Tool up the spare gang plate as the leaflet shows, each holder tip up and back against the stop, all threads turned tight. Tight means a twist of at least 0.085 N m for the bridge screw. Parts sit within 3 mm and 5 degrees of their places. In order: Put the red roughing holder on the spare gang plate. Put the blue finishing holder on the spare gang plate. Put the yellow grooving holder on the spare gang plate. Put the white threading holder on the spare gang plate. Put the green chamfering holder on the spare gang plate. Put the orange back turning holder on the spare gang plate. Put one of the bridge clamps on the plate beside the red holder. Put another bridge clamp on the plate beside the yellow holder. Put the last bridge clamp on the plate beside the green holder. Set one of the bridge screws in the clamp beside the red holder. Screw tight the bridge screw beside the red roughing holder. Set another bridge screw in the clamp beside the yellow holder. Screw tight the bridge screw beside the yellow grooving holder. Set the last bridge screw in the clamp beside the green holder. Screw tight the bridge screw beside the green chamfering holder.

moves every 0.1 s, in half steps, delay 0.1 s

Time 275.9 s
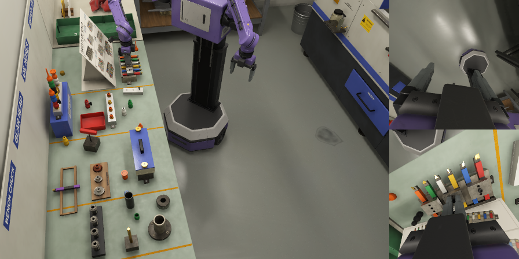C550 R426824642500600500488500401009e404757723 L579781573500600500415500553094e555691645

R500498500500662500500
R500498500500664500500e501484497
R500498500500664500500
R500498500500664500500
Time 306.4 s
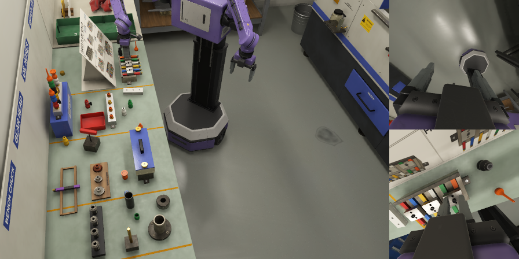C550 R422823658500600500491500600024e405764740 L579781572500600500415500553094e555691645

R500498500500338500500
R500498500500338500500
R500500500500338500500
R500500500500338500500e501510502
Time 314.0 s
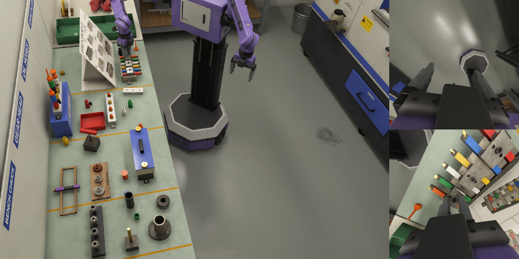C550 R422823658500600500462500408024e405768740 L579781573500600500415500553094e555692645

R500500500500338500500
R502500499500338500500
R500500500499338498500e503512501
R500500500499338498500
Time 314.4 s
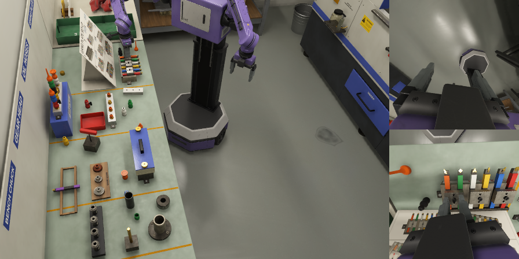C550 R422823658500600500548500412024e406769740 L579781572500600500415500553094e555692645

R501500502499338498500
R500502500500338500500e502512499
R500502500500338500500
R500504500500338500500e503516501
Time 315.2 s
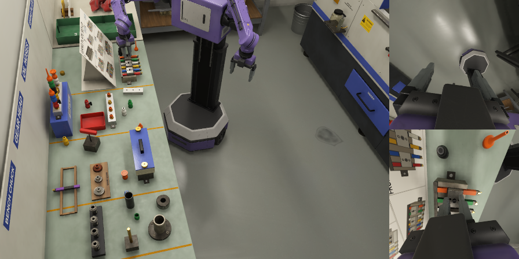C550 R422823658501600501584499555024e406773740 L579781572500600500415500553094e555691645

hold
R500500500500498500500
hold
hold
R500500500500550500476e500500500
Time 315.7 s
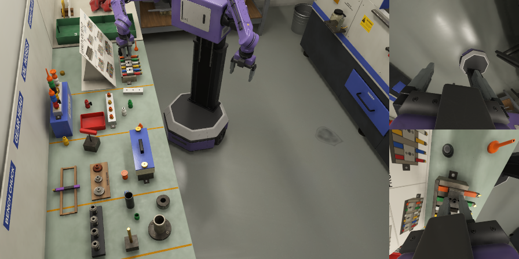C550 R422823658501600500580499560024e406773740 L579781572500600500415500553094e555691645

R500500500501598502500
R500500500501638502500
R500498500501654502500e498492501
R500498500501660502500
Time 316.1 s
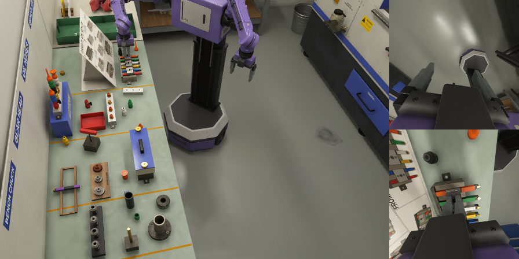C550 R422823658501600501599499514009e406772740 L579781573500600500415500553094e555691645

R500498500501662502500
R500498500501662502500e497488499
R500498500501662502500
R500500500501662502500e498494501
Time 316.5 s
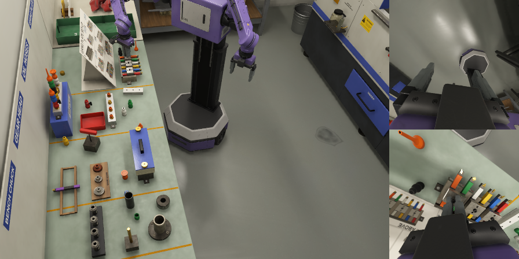C550 R422823658501600500574500432009e406770740 L579781573500600500415500553094e555691645

R500500500501662502500
R500498500501662502500
R500498500501662502500e498492501
R500498500500662500500
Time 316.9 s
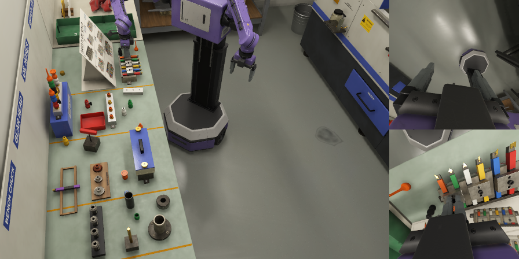C550 R422824658500600500494500400009e405769740 L579781573500600500415500553094e555692645

R500498500500662500500
R500498500500662500500e500494496
R500500500501662502500
R500498500501662502500
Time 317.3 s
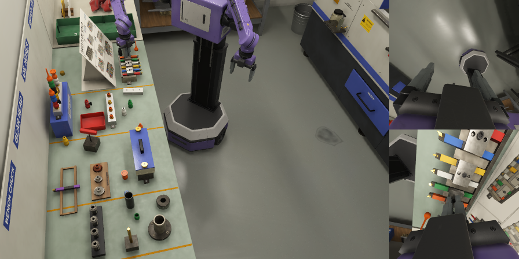C550 R422824658500600500419500442009e405767740 L579781572500600500415500553094e555691645

R500498500500662500500e500494496
R500498500500662500500
R500498500500662500500
R500498500500662500500
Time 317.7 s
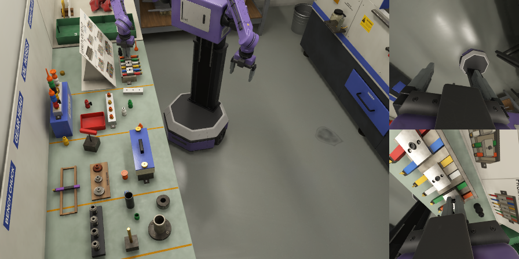C550 R422824658500600500403500526009e405766740 L579781572500600500415500553094e555692645

R500498500500662500500e500496500
R500498500500662500500
R500498500500662500500
R500498500501662502500
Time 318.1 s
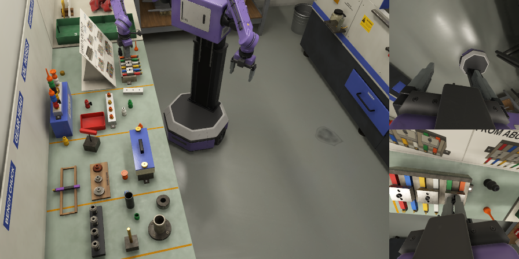C550 R422824658500600500459500591009e405765740 L578781572500600500415500553094e555692645

R500498500501654502500e499494498
R500498500500614500500
R500498500500566500500
hold
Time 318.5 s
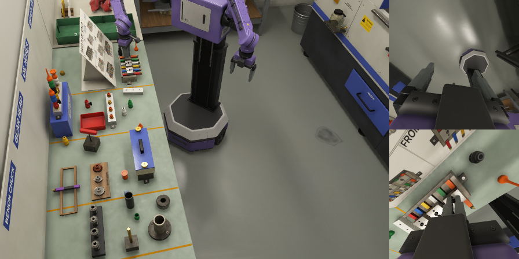C550 R422824658500600500534500594009e405764740 L579781572500600500415500553094e555692645

hold
hold
hold
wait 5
R500496500500450500515
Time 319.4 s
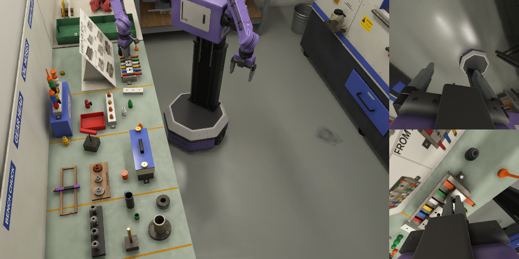C550 R422824658500600500540500591009e405764740 L579781572500600500415500553094e555692645

R500494500500402500500
R500492500500362500500e501508502
R501496502500346500500
R501498502500340500500
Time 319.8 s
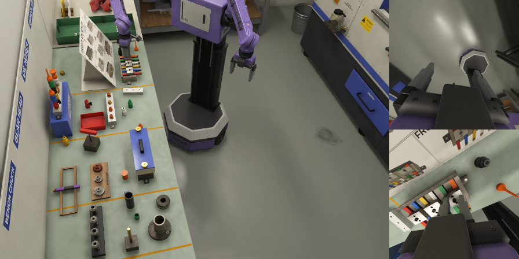C550 R422823658500600500502500600024e405764740 L579781572500600500415500553094e555692645

R500500500500338500500
R500500500500338500500e501512502
R500500500500338500500
R500500500500338500500
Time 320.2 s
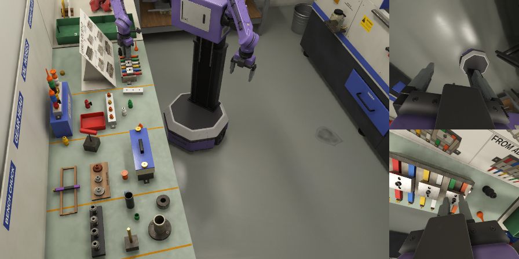C550 R422823658500600500424500565024e405765740 L579781573500600500415500553094e555691645

R500500500500338500500
R500500500500338500500e501508502
R502500499500338500500
R502500499500338500500
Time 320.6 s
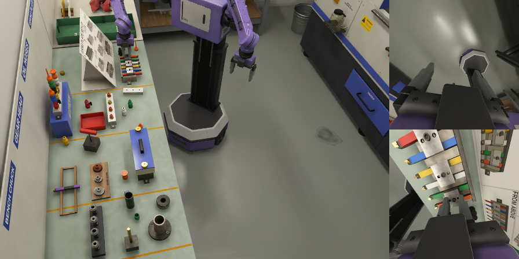C550 R422823658500600500402500482024e405766740 L579781573500600500415500553094e555692645

R500498500500338500500e502512499
R500500500500338500500
R500500500500338500500
R500500500500338500500e502510499
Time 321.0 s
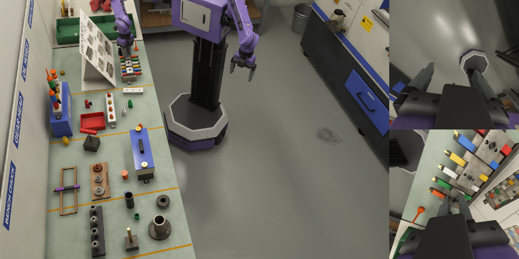C550 R422823658500600500452500412024e405768740 L579781572500600500415500553094e555692645

R500500500500338500500
R500500500500338500500
R500500500499338498500e503514501
R500500500499338498500
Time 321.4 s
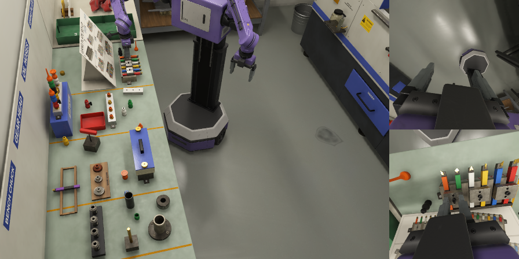C550 R422823658500600500537500407024e406769740 L579781572500600500415500553094e555691645

R501500502499338498500
R500500500500338500500e502512499
R500502500500338500500
R500504500500338500500e503516501
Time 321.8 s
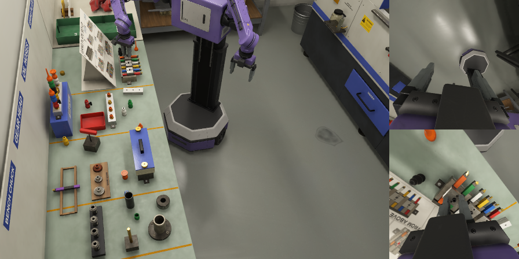C550 R422823658501600500596499471024e406771740 L579781573500600500415500553094e555691645

R500504500499346498500
R500504500499386498500
hold
R500500500
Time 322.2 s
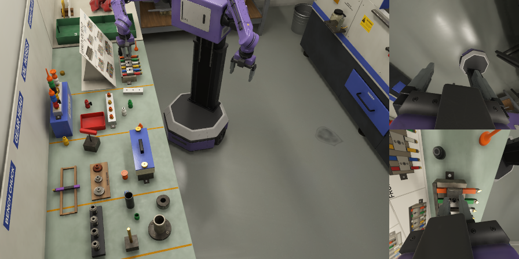C550 R422823658501600501586499551024e406773740 L579781572500600500415500553094e555691645

R501500502500492500500
hold
hold
R500500500
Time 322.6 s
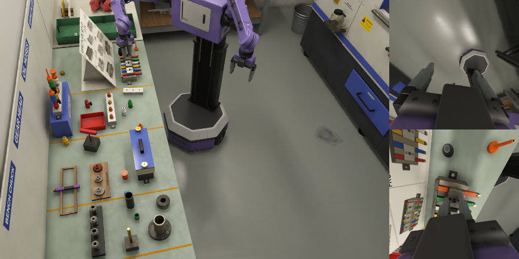C550 R422823658501600501580499560024e406773740 L579781572500600500415500553094e555691645

hold
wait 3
R500500500500548500476e500502500
R500500500500598500500
R500500500500638500500
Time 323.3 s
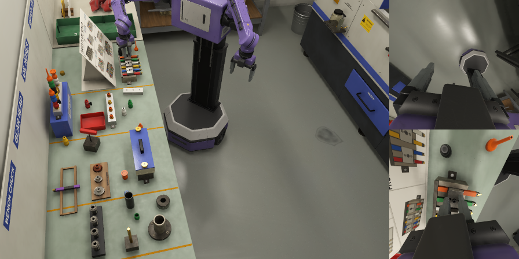C550 R422823658501600501586499551009e406773740 L579781573500600500415500553094e555691645

R500502500501656502500e498492501
R500502500501660502500
R500502500501662502500
R500502500500662500500e498490501
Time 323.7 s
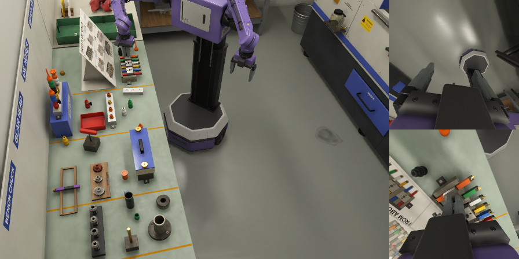C550 R422823658500600500596500471008e406772740 L579781573500600500415500553094e555692645

R500502500500662500500
R500502500500662500500
R500502500500662500500e499492498
R500500500500662500500
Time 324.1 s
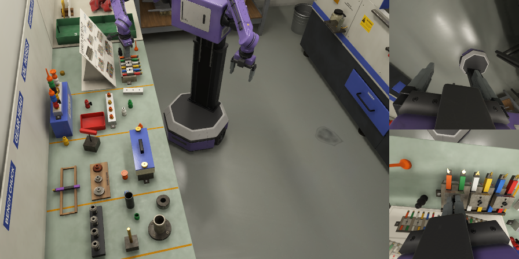C550 R422823658500600500538500407008e406770740 L579781573500600500415500553094e555692645

R500500500500662500500
R500500500502662499500e499494498
R500500500502662499500
R500500500502662499500
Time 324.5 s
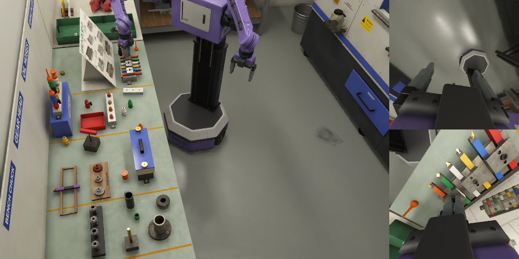C550 R422823658500600500452500412008e405768741 L579781572500600500415500553094e555692645

R500500500501662502500e499496498
R500500500501662502500
R500500500501662502500
R500500500500662500500
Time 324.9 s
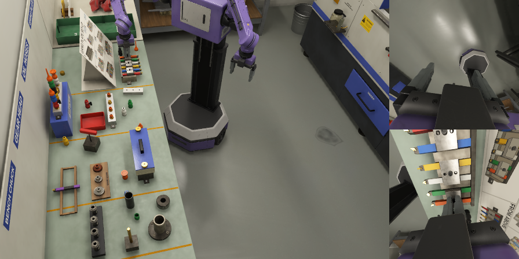C550 R422824658500600500402500482008e405767740 L579781572500600500415500553094e555692645

R500500500500662500500e499492498
R500500500500662500500
R500500500500664500500
R500500500500664500500e500496500
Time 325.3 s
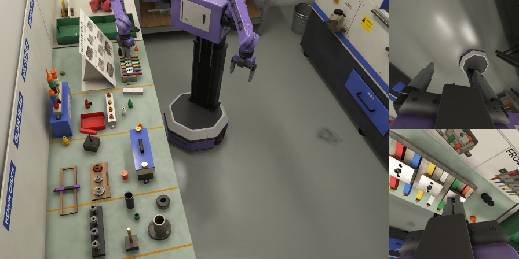C550 R422824658500600500424500565008e405766740 L579781573500600500415500553094e555692645

R500500500500662500500
R500500500500662500500
R500500500500654500500
R500500500500614500500
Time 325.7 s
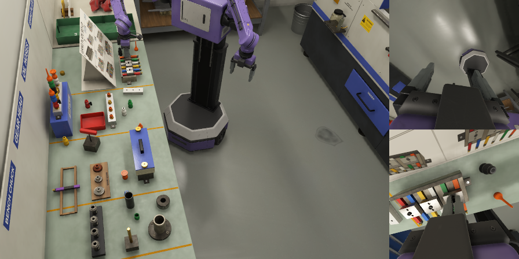C550 R422824658500600500503500600008e405764740 L579781572500600500415500553094e555691645

hold
hold
hold
hold
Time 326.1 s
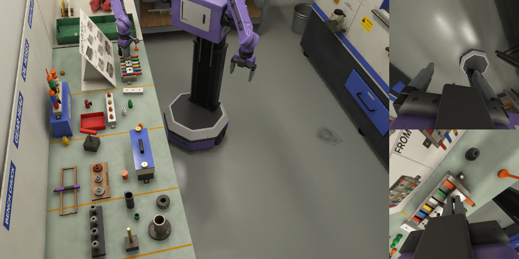C550 R422824658500600500540500592008e405763740 L579781572500600500415500553094e555691645

hold
R500498500500452500516e501510495
R500498500500402500500
R500496500500362500500
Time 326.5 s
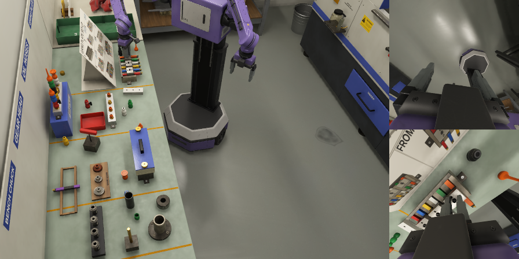C550 R422823658500600500530500595024e405763740 L579781573500600500415500553094e555691645

R500496500500346500500e501506497
R500496500500340500500
R500498500500338500500e502512499
R500500500500338500500
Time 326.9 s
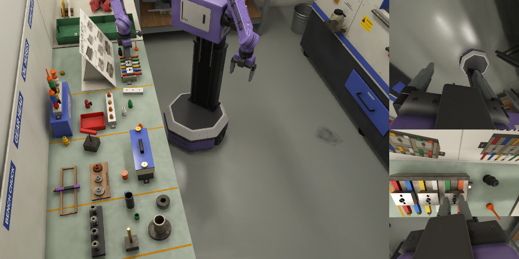C550 R422823658500600500450500586024e405765740 L579781572500600500415500553094e555692645

R500500500500338500500
R500500500500338500500e501510502
R500500500500338500500
R500500500500338500500
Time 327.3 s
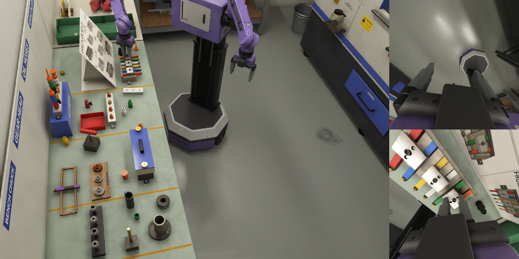C550 R422823658500600500401500516024e405766740 L579781572500600500415500553094e555691645

R500500500500338500500e501510502
R500500500500338500500
R501500502500338500500
R500498500499338498500e502508499
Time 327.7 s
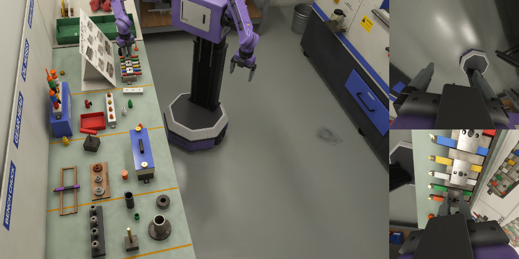C550 R422823658500600500426500433024e405767740 L579781573500600500415500553094e555692645

R500500500499338498500
R500500500500340500500e503516501
R500500500500340500500
R500500500500338500500
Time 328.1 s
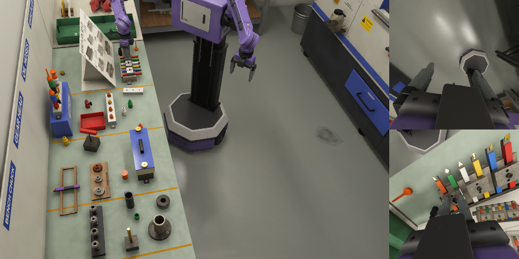C550 R422823658500600500505500400024e405769740 L579781572500600500415500553094e555692645

R500500500500338500500e502510499
R500500500499338498500
R500500500499338498500e503514501
R500500500499338498500
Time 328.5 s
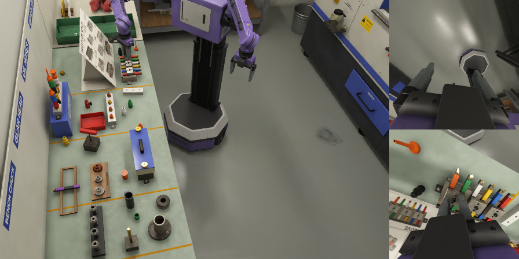C550 R422823658500600501580500441024e406770740 L579781572500600500415500553094e555692645

R500502500497338499500
R500504500498338501500e503514501
R501504502500346500500
R502504499500388500500
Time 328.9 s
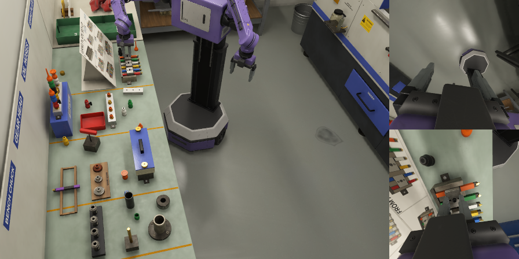C550 R422823658500600500597500525024e406772740 L579781573500600500415500553094e555692645

R502502499500436500500
R500500500
hold
hold
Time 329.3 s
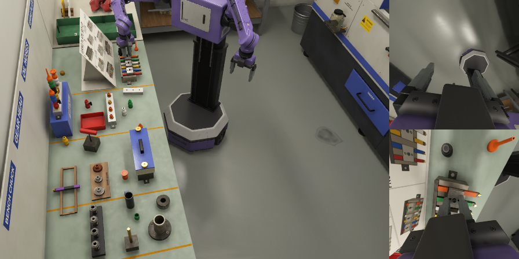C550 R422824658500600500581500559024e406773740 L579781572500600500415500553094e555692645

hold
R500500500500548500476e500500500
R500500500500598500500
R500500500500638500500
